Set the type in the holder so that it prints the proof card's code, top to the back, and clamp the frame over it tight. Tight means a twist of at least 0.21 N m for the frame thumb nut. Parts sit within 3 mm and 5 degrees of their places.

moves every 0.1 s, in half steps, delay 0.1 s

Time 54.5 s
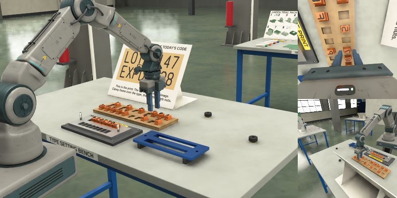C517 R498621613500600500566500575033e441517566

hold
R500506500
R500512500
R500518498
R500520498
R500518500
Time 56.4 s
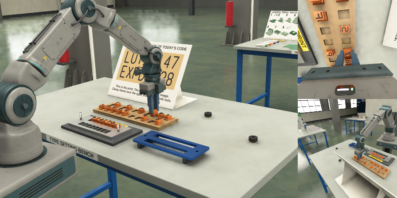C517 R497623613500600500566500575021e441518566

R452446492
R420464489
R401482485
R397492483e447454474
R397498481
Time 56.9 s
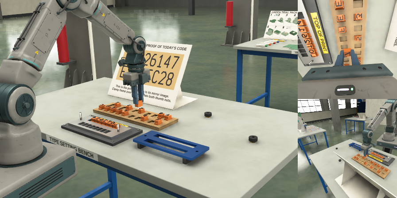C517 R477613610500600500566500575021e427503559

R395500483
R395500483
R395500483
R399500483
R403502485
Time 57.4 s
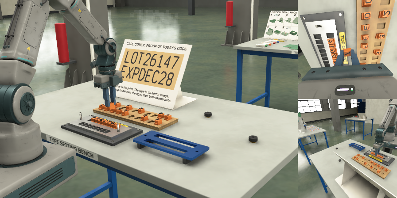C517 R452613606500600500566500575021e416496554

R420508487
R438514490
R462518493
R482516497
R496510500
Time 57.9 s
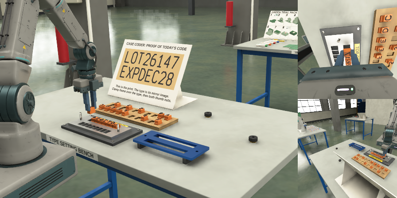C517 R435616603500600500566500575021e407493551

R500504500
hold
hold
hold
R500512500
R500524500
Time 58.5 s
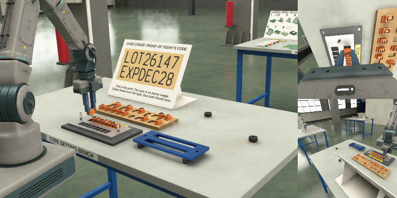C517 R435618603500600500566500575021e407494553

R500526500
R500520502
R500516500
R500514500
R500516500
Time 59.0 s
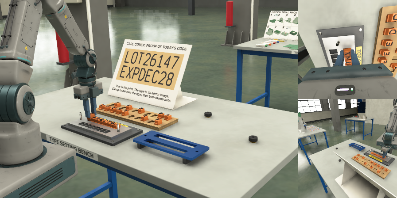C517 R435623603500600500566500575021e408496556

R500516500
R500512500
hold
hold
R500500500500500500514
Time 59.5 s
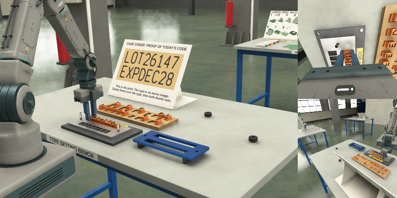C517 R435625603500600500566500575021e409497558

R500500500500500500512
hold
hold
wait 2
R500488500
R504476502
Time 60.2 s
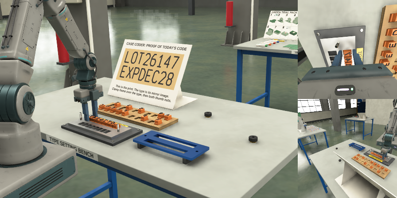C517 R434625603500600500566500575033e409497558

R514460512
R529454525
R551466544
R572484560
R582498569
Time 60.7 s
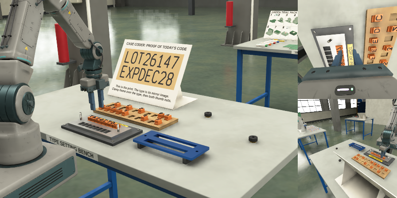C517 R443616610500600500566500575033e410496556

R578504567
R564514554
R547522540
R529524523
R512520510
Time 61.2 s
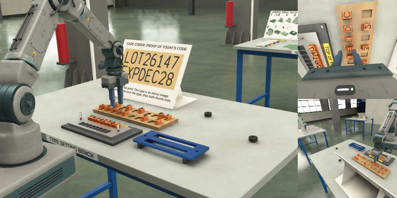C517 R460619625500600499566501575033e419507567

R502512502
hold
hold
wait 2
R500506500
R500512500
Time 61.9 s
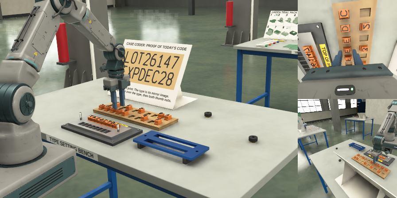C517 R461621625500600500566500575033e421510569

R500520500
R500522500
R500516500
R500508500
R500504500
